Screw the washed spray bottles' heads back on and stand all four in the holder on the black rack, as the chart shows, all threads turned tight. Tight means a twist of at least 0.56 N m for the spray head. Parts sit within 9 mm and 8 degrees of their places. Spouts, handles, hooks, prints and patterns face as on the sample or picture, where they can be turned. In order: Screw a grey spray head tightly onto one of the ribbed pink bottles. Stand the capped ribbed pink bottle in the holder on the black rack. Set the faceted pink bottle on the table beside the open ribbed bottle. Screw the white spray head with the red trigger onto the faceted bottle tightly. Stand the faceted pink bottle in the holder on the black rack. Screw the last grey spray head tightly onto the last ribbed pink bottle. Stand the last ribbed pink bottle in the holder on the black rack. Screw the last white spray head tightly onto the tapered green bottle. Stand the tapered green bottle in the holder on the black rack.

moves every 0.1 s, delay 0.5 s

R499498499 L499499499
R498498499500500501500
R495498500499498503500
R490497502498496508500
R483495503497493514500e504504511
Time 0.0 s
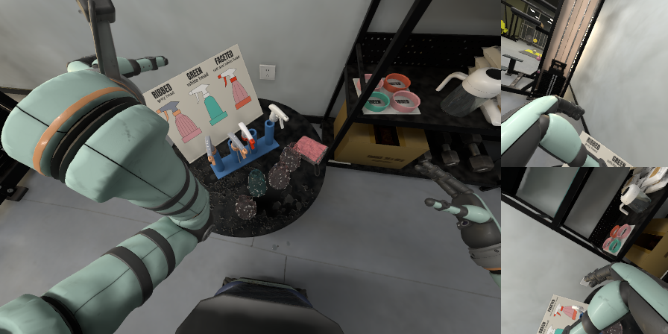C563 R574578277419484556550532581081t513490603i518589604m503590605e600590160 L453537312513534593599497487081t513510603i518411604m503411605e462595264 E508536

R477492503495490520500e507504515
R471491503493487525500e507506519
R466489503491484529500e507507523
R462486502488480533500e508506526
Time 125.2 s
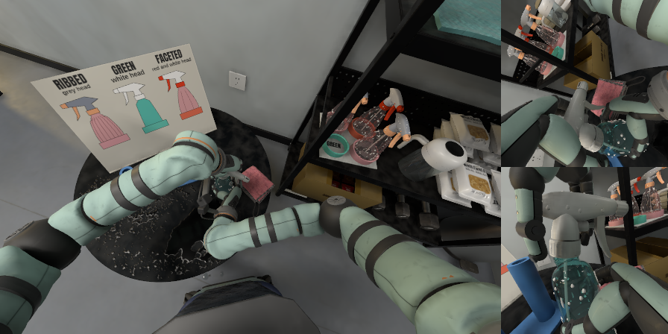C564 R491641301452550572583500556050t512507605i517568605m503572605e561597265 L493618299475596512412482456050t513493605i518430605m504431605e422589249 E488534

Lt500496500i500506500m500505500
Lt500495500i500506500m500505500
Lt500495500i500506500m500505500
Lt500499500i500501500m500501500
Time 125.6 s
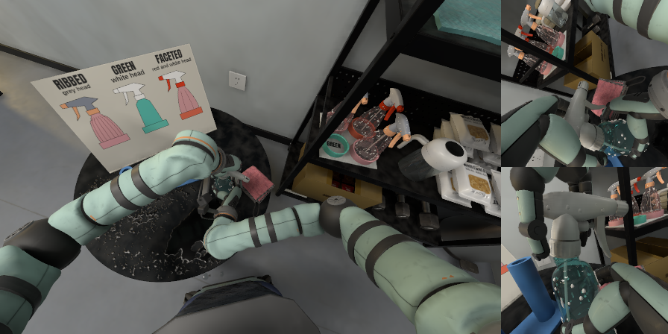C564 R491641301452550572583500556050t512507605i517568605m503572605e560597265 L493618299475596512412482456040t513489605i518437606m504437605e422589249 E488534

Lt500490498i499506498m500503499
Lt501479495i499513496m500506497
Lt502472491i499518493m501509496
Lt502474492i499517494
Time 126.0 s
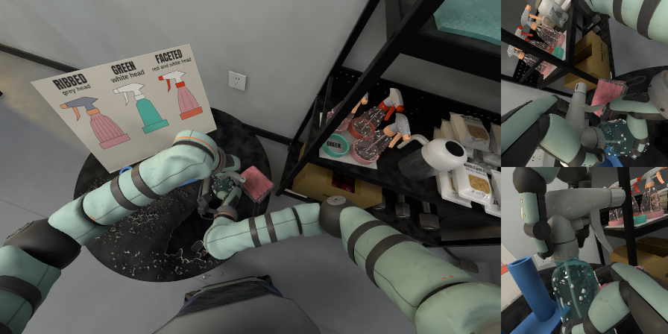C564 R491641301452550572583500556050t512507605i517568605m503572605e560597265 L493618299475596512412482456031t513486605i518442606m503442606e422589249 E488534

Lt502473491i499519493m501511496
Li499519494
L500497499499501498500
L498494500497504494500
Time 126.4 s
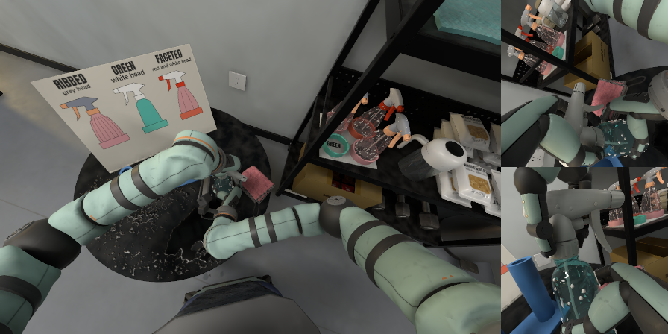C564 R491641301452550572583500556050t512507605i517568605m503572605e560597265 L493618299475596512412482456027t513483604i518444605m503443605e422589249 E488534

L497492501495507490500
L497491501494508489500e494501497
R500499499 L497491501494507489500
L498492501494506489500
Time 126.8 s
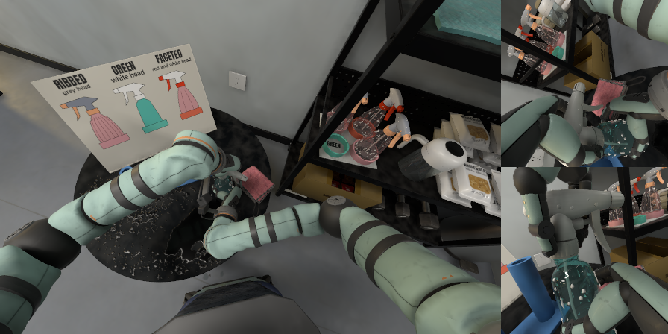C564 R491641301452550572583500556050t512507605i517568605m503572605e560597265 L493618299476596511412483456027t514482604i517444605m504443605e422589249 E488534

L499493501495505492500
L499496500498503496500t501474492i500519493
hold
hold
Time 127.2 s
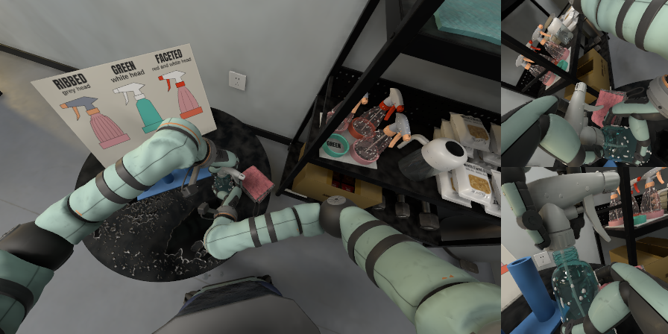C564 R491640301452550572583500556050t512507605i517568605m503572605e561597265 L492615299492600505406494467027t514482604i517444606m504443605e418589248 E488534

L502500500500488504500
L504501501499475507500
L503499501499463505500e510507497
L501499501500453502500
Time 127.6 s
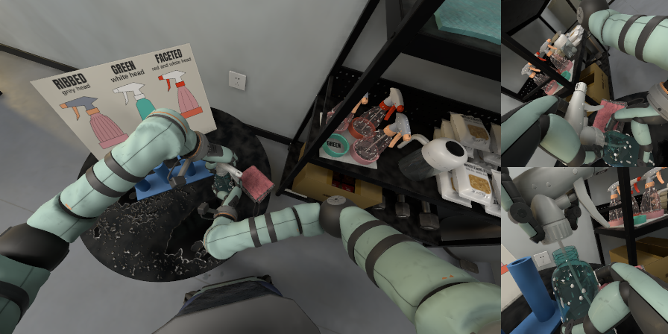C564 R491640301452550572583500556050t512507605i517568605m503572605e561597265 L492613300500600500404501472026t514482604i518444606m504443605e417588248 E488534

L500498501501449500500
L500498500501448500500e532518491
L500499500500447501500
L499500500500449501500e542512495
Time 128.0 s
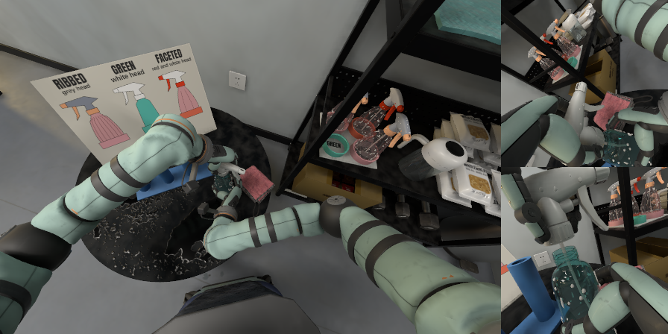C564 R491640301452550572583500556050t512507605i517568605m503572605e561597265 L492614300494600499414494448026t513482604i518444605m504443605e418589248 E488534

L499501500501459501500e528503501
L499501500501471501500e521501501
L499505499501485501500
L500507499500497501500
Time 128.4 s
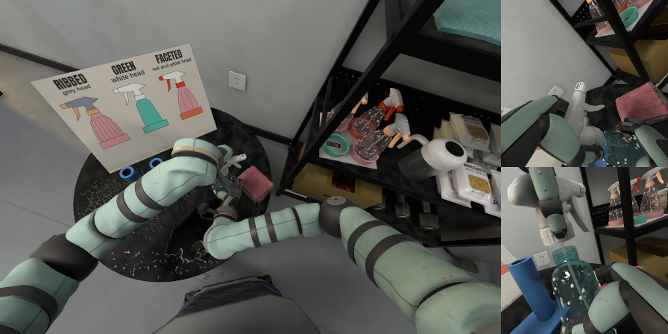C564 R491641301452550572583500556050t512507605i517568605m503572605e560597265 L492614301497600494485493401026t513482604i518444605m504443605e433598243 E488534

L501504499500509500500
L500501499500520500500
L500501498500532500500
L501501498500542500500
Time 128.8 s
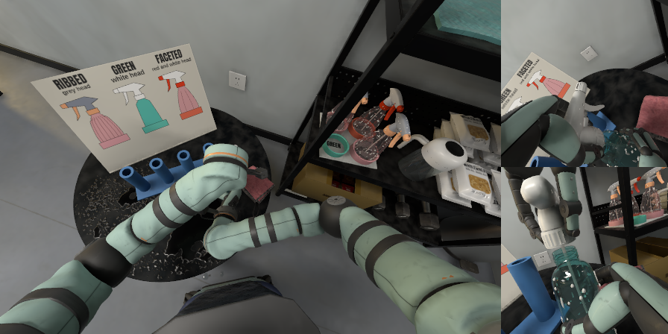C564 R491641301452550572583500556050t512507605i517568605m503572605e560597265 L492616301499600494531494405026t513482604i518444605m504443605e442599242 E488534

L500502498499547500500
L500502498499550500500
L500502498499551499500
R500499500500499500500 L499502498499551499500
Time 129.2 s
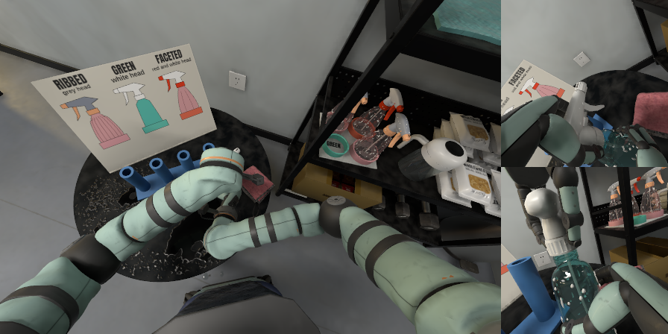C564 R491641301452550572583500556050t512507605i517568605m503572605e560597265 L492617301498600494510495401026t513482604i518444605m504443605e437598244 E488534

R501499500500491500500 L498502498500551499500e490487506
R501499501501482499500 L498503498500550499500
R502498502501471499500 L499505499500551499500
R502498502500462500500e544473519 L499503499500552499500e518491515
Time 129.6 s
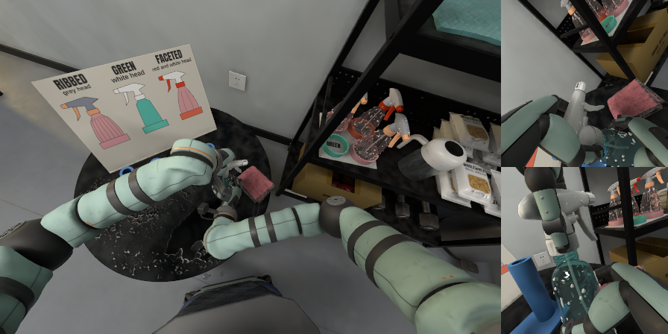C564 R491641301452550572583500556050t512507605i517568605m503572605e560597265 L493617301493600496442493419026t514482604i518444605m504443605e419588249 E488534

R502498501500459501500 L499501498499552499500
R501498501500458500500 L499501498499552500500
R501498502500458500500e525463518 L499500499500552500500
R501498502500460500500 L499500499500550500500t499473491m500510497
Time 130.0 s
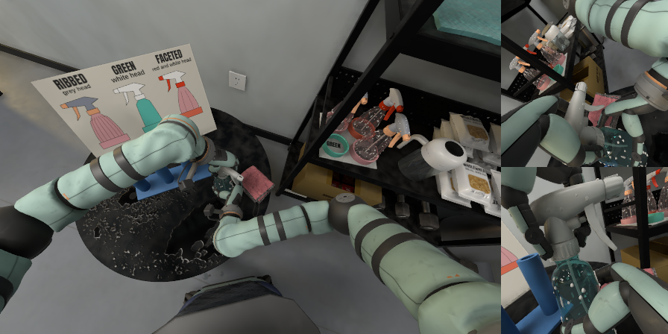C564 R491641301435550557566499575050t513507605i517568605m503571605e571594267 L492619300493600502401493492026t514483604i518444605m504443605e416580254 E488534

R501498501499467499500 L499500499500541500500
R501498500499476499500 L499500499500529500500
R500499499500486499500 L499500500500516501500
L499500500500505501500
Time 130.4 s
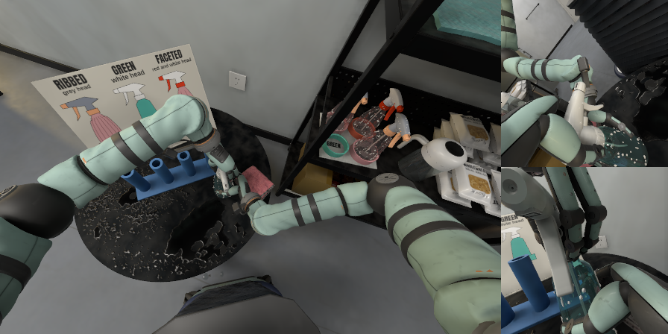C564 R490641301414550509510499599050t512507605i517568605m503571605e585579276 L492620300497600506424494565026t515483605i518444605m504444605e427574262 E488534

hold
hold
Rt499514499i500490499m500495500 L499499499
Rt499500500i500500501m500499500 L499497499
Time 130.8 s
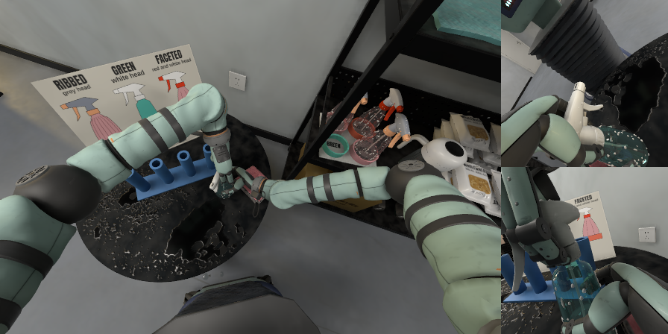C564 R491641300417550477473500596050t512508604i517568605m503572605e589574277 L492620300500600506461494592026t514482604i518444605m503443605e437569266 E488534

Rt500499500i500501500m500501500
Rt500499500i500501500m500501500 L499497500
Rt499499500i500501500m500501500 L499496499
Rt499498500i500502500m500502500
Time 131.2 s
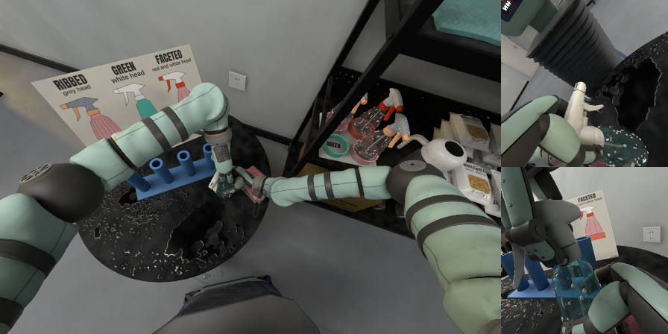C564 R491641300417551476473500596050t512507605i517568605m503572605e589574277 L492620300500600506461494592026t514482604i518444605m503443605e437569266 E488534

Rt499492500i500509500m500508500 L500496499
R499498499500501501500t499487499i500515499m500515499 L500495499500498500500
R499498499500505501500t500489499i500510500m500513500 L500496499500490500500
R499498498500509500500i500507499m500506500 L500498498500479500500
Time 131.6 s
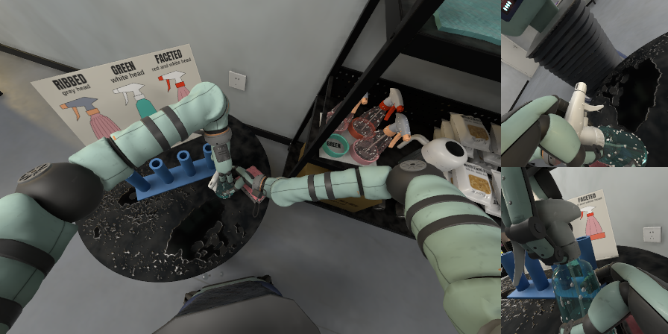C564 R491641300417551476472500596056t513505605i518571606m503574605e589574277 L491619299499600506461494592026t514482604i518444605m503443606e437569266 E488534

R499498498501514500500m500499500 L500499498501465500500
R499498498501518500500m500498500 L501498499501455500500
R500499497500520499500t500501500 L501498500500451500500
R500499497500521500500 L501498500500450499500
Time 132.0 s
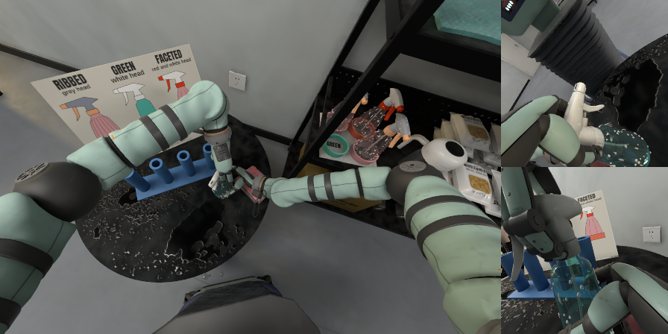C564 R491641300416550479476500597081t512493604i518585605m503588605e589574276 L492618300499600506455494589026t513482604i518444605m503443606e435569266 E488534

R500499498500521500500e487516495 L501499500501450499500e476516480
R499499497500521500500 L500499500501450500500
R499498497500520500500 L500498500500451500500
R499498498500520500500 L501498500500451499500e495513487
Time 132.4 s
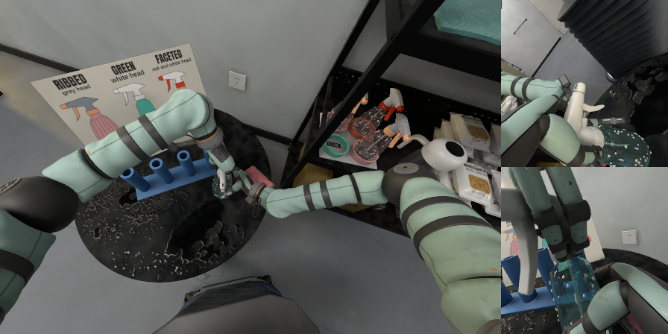C564 R491641300414550501501500600081t512491604i518587605m503587605e587577276 L492618300495600505411493545026t512482604i518445605m503443606e423575260 E488534

R499498498501521500500 L501498500501450499500
R499499497500521500500 L500498501501450500500
R499499498500521500500e476516491 L500498501500450500500t502474492m501512495
R499499499501520500500 L500499501500450500500e529521494
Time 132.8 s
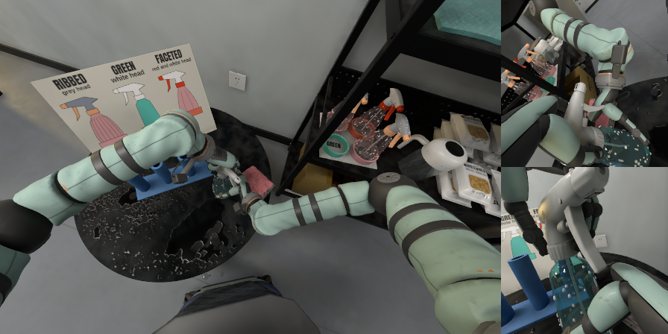C564 R491641300418550527532500595081t512492604i518587605m503587605e582584273 L492618300492600500405493471026t512482604i518445605m503443606e414579253 E488534

R499498499501520500500 L499499501501450501500
R499498498500520500500 L499498500501452501500
R499498498500517500500 L499498499500461501500
R499498499500512500500t500506501i500495501m500497500 L500499499500472501500
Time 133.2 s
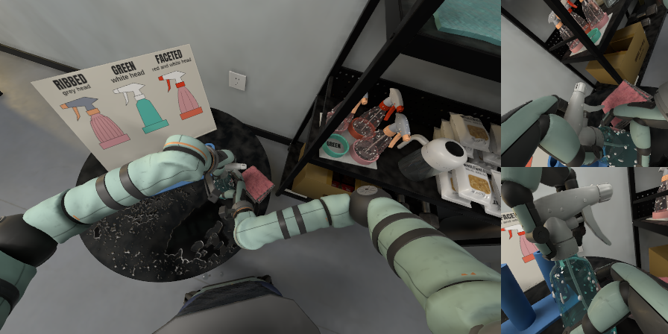C564 R491641301431550551560500580081t512492604i518587605m503587605e574592268 L492618301495600496451494413026t512482604i518445605m503443606e417586250 E488534

R500499499500506500500t500511501i500489501m500492500 L500501499500485502500
R500498499t500514501i500487501m500488500 L500503498
Rt500512500i500489500m500488500
Rt500510500i500490500m500488500
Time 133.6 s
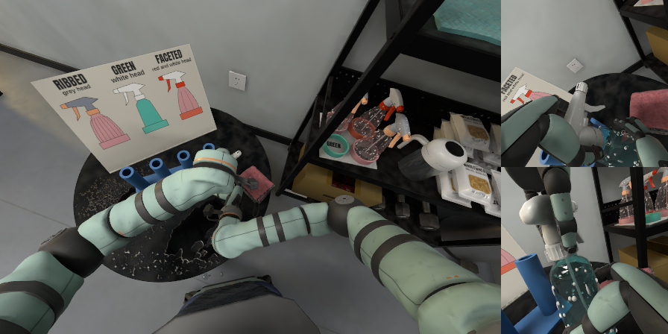C564 R491641301448550569580500560081t512492604i518587605m503587605e563598264 L492618301500600494518494402026t512483604i518445605m504443606e434596245 E488534

Rt500502500i500491500m500495500
Rt500506500i500500499m500499500
Rt501518498i500495499m500497499
Rt501529496i500489499m500493499 L500499499500502499500
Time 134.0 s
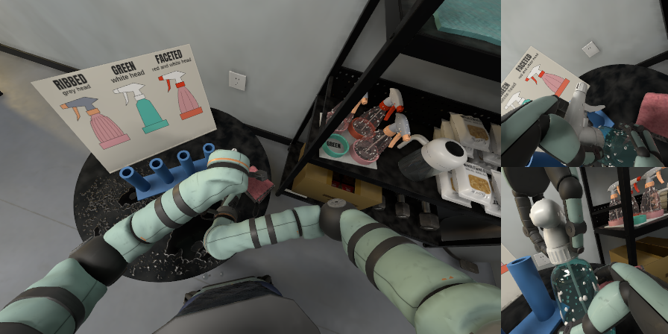C564 R491641301452550572583500556057t513505605i518574606m503576605e561598263 L492620301499600494531495405026t512483604i519445605m504443605e440598243 E488534

R500498500500496500500t502529495i499485499m500490499 L501499499500511500500
R501498500500491500500t502529494i499482498m500487498e511495507 L500499499500522500500e471486512
R501498500501485500500 L500499499500534500500
R501499500500481500500 L500499498499545500500
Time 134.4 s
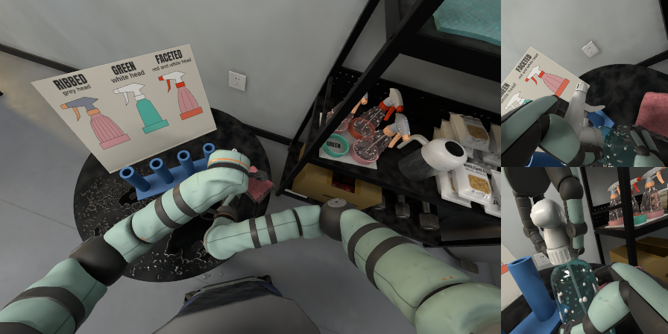C564 R491641301452550572583500556054t513507605i518571605m503575605e561598263 L492620301499600494531494405026t512483604i519445605m504443605e440598243 E488534

R502498500500480500500 L501499497499550500500
R502498501500479500500 L501499497500550499500
R501498501500479500500e522482513 L500499498499550499500
R501498501500479500500 L499499498499551499500
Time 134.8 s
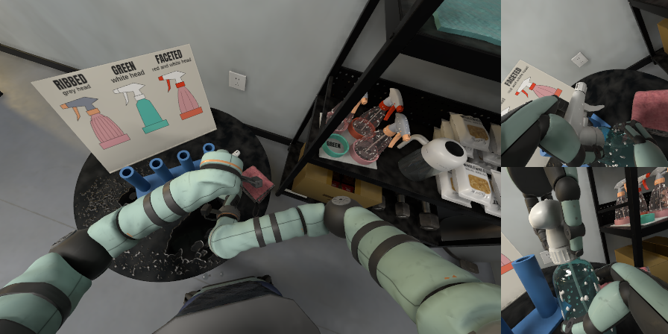C564 R491641301443550565575500566050t513509605i517570605m503574605e566596266 L492620301497600495500495400026t513483604i518445605m504443605e429593247 E488534

R501498501500479500500 L499499498499550499500t502473492
R502498501500479500500 L499499498500550499500
R501498501500479500500 L499499498500550499500e512490513
R501498501499479500500t500529494i500484498m501489499 L499499498499550500500
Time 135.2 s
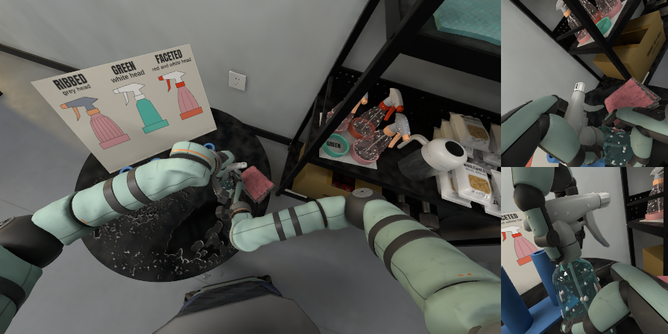C564 R491641301426550545551500586050t513509605i517569605m503573605e576590270 L493620300493600497431493428026t513483604i518445605m504443605e414583251 E488534

R501498501499479500500 L499499498499550500500
R501498501500479500500 L499499498500550500500
R501498501500479500500e506487506 L499499499500550500500
R500498501500479500500t500522496i500488499m500492499 L498499499500548500500
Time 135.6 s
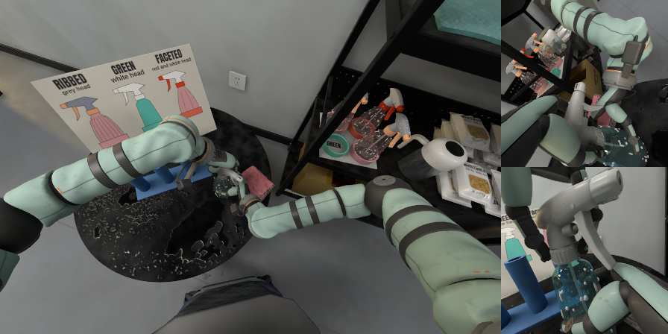C564 R490641301416550520523499597050t514509605i517569605m503573605e584582274 L492620300494600503400494496026t514483605i518445605m504444605e414576256 E488534

R500498500500483500500t500507500i500496500m500497500 L498499499500539500500
R500498500500488500500t500499500i500501500m500501500 L499498499500528501500
Rt500499500i500501500m500501500 L499498499500515501500
R500498499t500499500i500501500m500502500 L500497499500505500500
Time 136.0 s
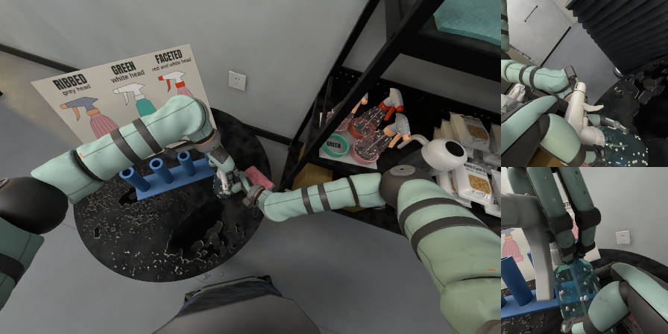C564 R490641300414550493491500600050t513509605i517569605m503574605e588576276 L492620300497600506425494566026t515483605i518445605m504444605e426571264 E488534

Rt500499500i500502500m500502500
Rt499494500i500505500m500505500 L499496499
Rt499488499i500510500m500510500 L499495499t499473491m500510496
Rt499486499i500513500m500514499 L500496499500498501500
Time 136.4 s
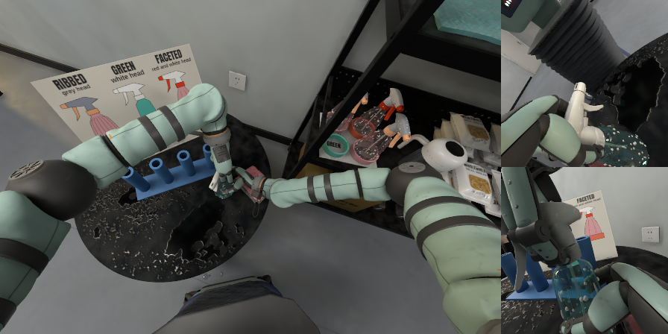C564 R491641300417550477473500596055t513506605i518572605m503575605e589575276 L491620299500600506461494592026t515483605i518445605m504444605e436567267 E488534

R499498498500504500500t500491499m500509499 L500497499500489500500
R499498498500509500500m500503500 L500497499501478500500
R499497498500514500500m500498501 L500498498501466500500
R500498498500518500500 L501498499500455500500
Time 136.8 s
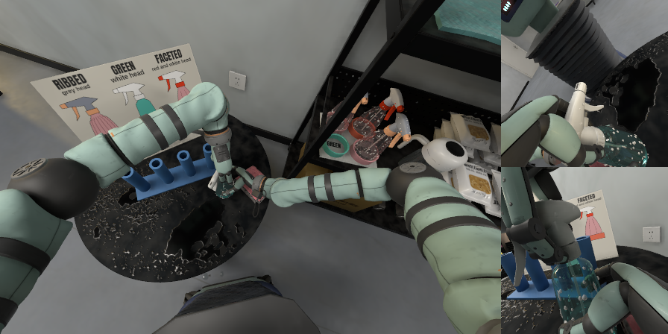C564 R491641300417550477473500596066t513500605i518577606m503581605e590575276 L491619299500600506461494592026t514483605i518445605m504444605e436567267 E488534

R500499498500520499500m500498500 L501498499500451499500
R499499497500521499500 L501498499500450499500
R499498497501521500500 L501498500500450500500t503473492
R500498498501520500500e486517494 L501498500501450500500e480511484
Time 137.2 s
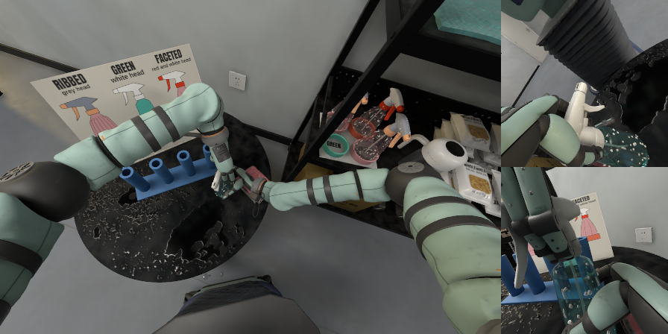C564 R491640300414550487486500599081t513491604i518587605m503589605e589575276 L492619299497600506434493575026t512483604i518445605m503443605e429569265 E488534

R500499498500520500500 L501498500501450499500
R499499497500521500500 L500498501501451499500
R499498498501521500500 L500498501500451500500e503514491
R499499498500520500500 L500498500500450500500
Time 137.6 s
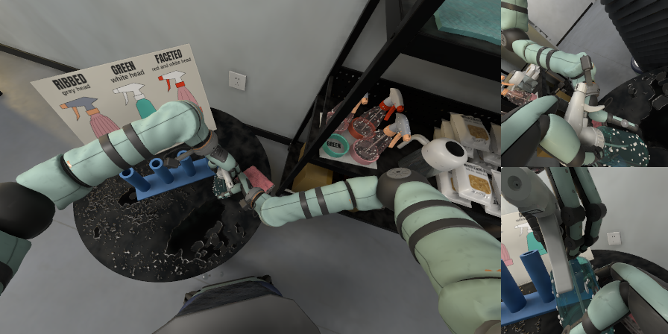C564 R491641300414550511513500599081t513491604i518587605m503587605e587579275 L492619300494600503402493518026t512483604i518445605m503443605e418573259 E488534

R499499498500520500500 L500498500501450500500
R499498499501521500500e474515491 L500498501501450500500
R499498498501521500500 L500499501500450501500
R499498498500520500500 L499498500500452501500
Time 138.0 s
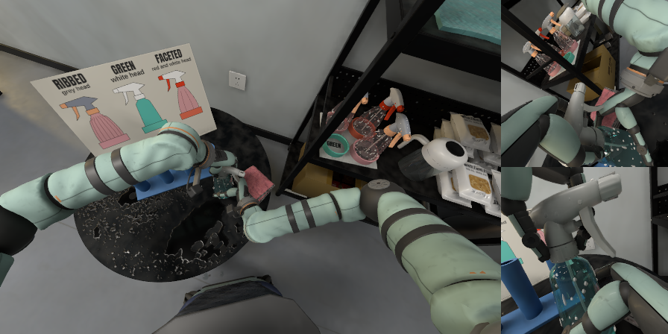C564 R491641301424550540546500589081t513491604i518587605m503587605e579589270 L492619300493600498422493438026t513483604i518445605m503444605e412579253 E488534

R499498498500516500500 L499498499501461501500
R499498499500512500500t500505501i500496500m500497500 L500499499501472501500
Rt500511501i500491500m500492500 L500501499500485501500
Rt500514500i500488500m500488500 L500502499
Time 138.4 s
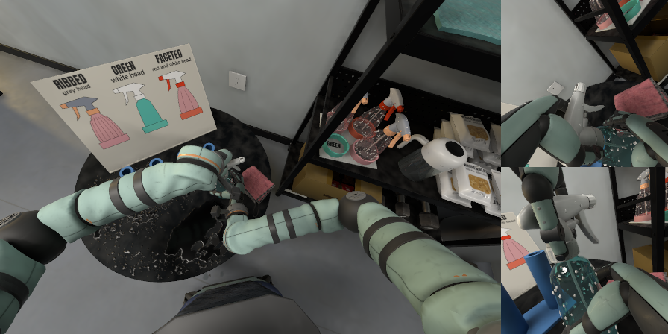C564 R491641301439550562571500570081t513491604i518587605m503587605e568596266 L492619301497600494487494401026t513483604i518445605m503444605e423587251 E488534

Rt500511500i500488500m500488500 L501501499
Rt500510499i500488500m500488500
Rt500512500i500488500m500501500
Rt500506500i500498500m500499500
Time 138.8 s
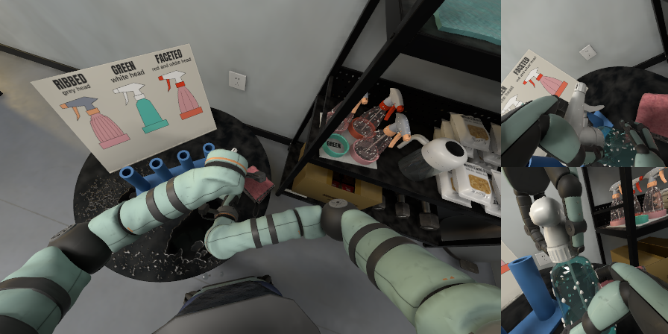C564 R491641301451551571583500556074t513496605i518582605m503584605e561598263 L492619301500600494531494405026t513483604i518445605m503444605e435594248 E488534

Rt500518498i500492499m500495499 Lt502468489i498520492m501512495
Rt502531493i499482497m501488498 Lt503462484i498524489m501514493
Rt503541488i499474495m501484497 L500499499500502500500i499525489m500515494
R501498499501495500500e506496505 L500499499500510500500
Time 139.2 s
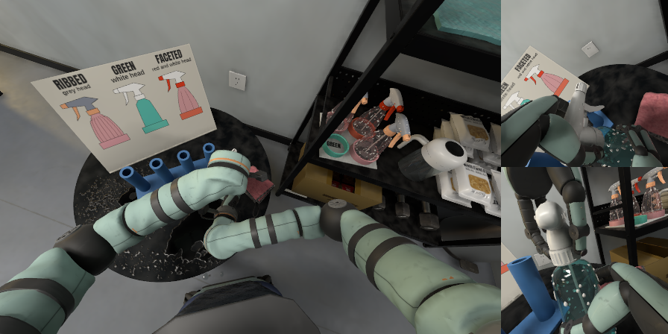C564 R491641301451551571583500556054t513506604i518570605m503574605e561598263 L492620301500600494531494405026t513483604i518445605m503444605e435594248 E488534

R501498500501488500500t503541487i499472494m500482497 L500499499500521500500t504461483
R501498501500481500500m500483497 L500499499500533500500
R501498501500475500500t503541486 L500499498500543500500
R501498501500472500500 L500499497500548500500
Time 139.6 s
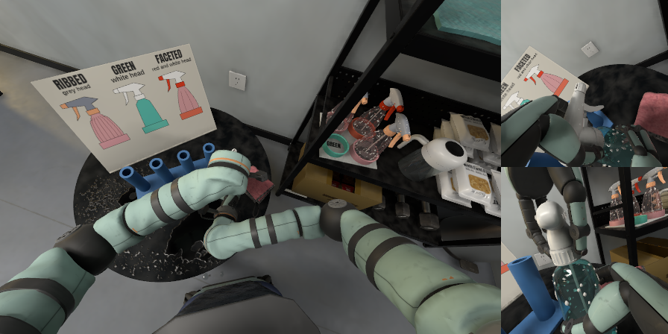C564 R491641301451551571583500556050t513510604i518570605m504574605e561598263 L492620301500600494530494405026t513483604i519446605m504444605e435594248 E488534

R502498501500472500500e530476516 L500499497499549500500
R502498501500472500500 L500499498499548500500
R502498501500472500500 L500499498499548499500t501462483
R502498501499472500500 L499499498499548499500
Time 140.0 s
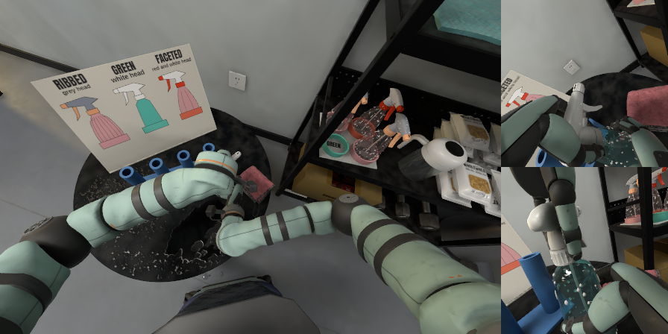C564 R491641301434550556565499576048t513509605i517568605m503572605e571594267 L492620301496600495484494402025t515483604i518445605m502445605e422587251 E488534

R501498502499472500500 L499499498500548499500
R501497502500472500500 L499499498500549500500
R501497501500473500500e508484507 L499499498499547500500
R501498500499478500500 L499499498499538499500
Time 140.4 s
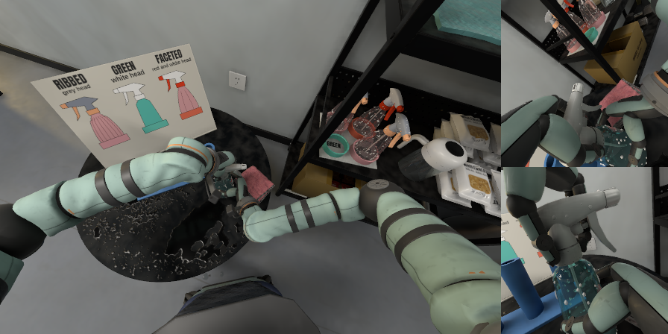C564 R490641301417550525528499596048t514509605i517568605m503572605e583584273 L493620300493600498422493438025t515483604i518445605m502445605e412578254 E488534

R502498500499483499500 L499499498500528499500t496462483i499525488m502512494
R501498500500490499500 L499499498500516500500
Rt501542486i500475494m501486498 Lt489461484m502509496
Lt487461483
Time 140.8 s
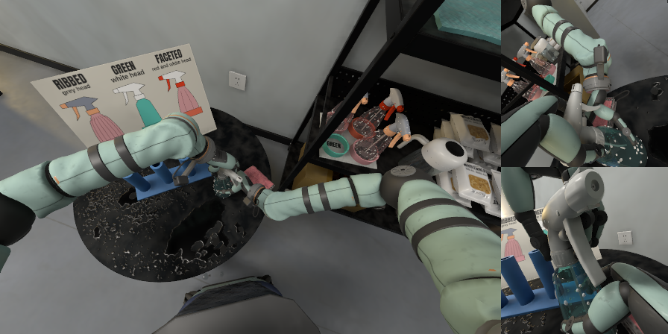C564 R490641300414550490488499599048t514509605i517568605m503572605e588576276 L492620300493600503400493506025t518483604i517445605m502446605e414572259 E488534

hold
Rt498542486m500487499 L499500498502502500500t490468489i500519493m501507497
L499500498501498500500t495489498i500507498m500502499
L499500498501493501500t500501500i499500500m499500500
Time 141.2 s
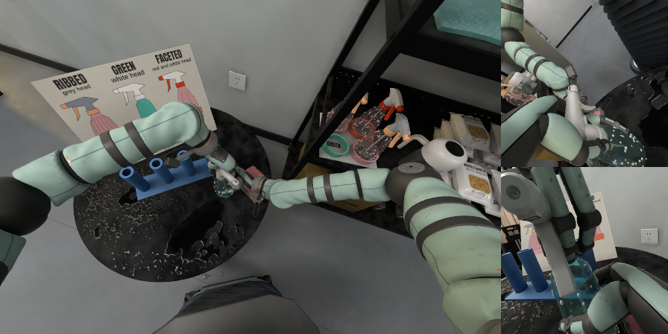C564 R491641300416551479475498597048t516509605i517567605m503571604e589575276 L492620300495600503404495529023t525483604i517446605m503448604e418571261 E488534

L500500498501486501500t500501500i499499500m500499500
R501498499498497500500 L500500499501480500500t500502500i500499500m500498500
L500500499501478500500t500502500i500498500m500497500
L500499499501477500500t498504500i500495500m500493500
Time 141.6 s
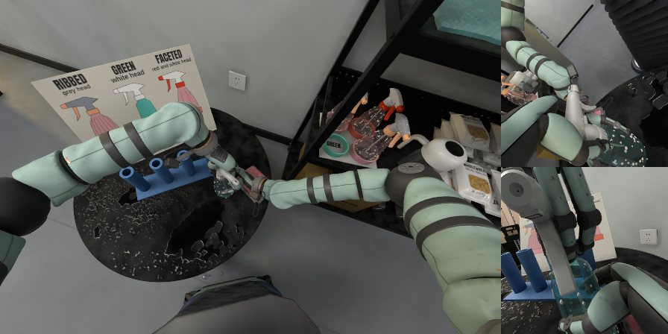C564 R491641300416551480476498597048t516509605i518567605m503571604e589575276 L492620300495600503403495525024t525483604i518445605m504448604e417571261 E488534

L499499499500481500500t493507500i501488500m500486500
L499497499500486500500t491509500i501482499m501481500
L500489499t492506500i501488499
L500478499500498500500t494503500i500496500m500495500
